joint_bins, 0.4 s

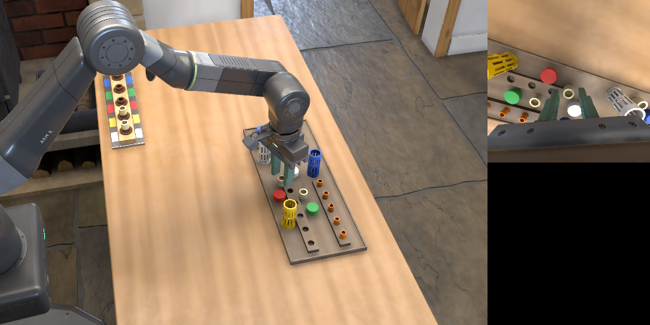R joints -5 57 54 0 69 -16, 717 -5 43, 0 0 -100, -36 93 0, 32. Torso joints 448. Base. Camera 359 -895 1040, 20 68 -71, 96 -28 0

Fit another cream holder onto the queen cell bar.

128 130 130 128 125 128 74 128 128 128 128
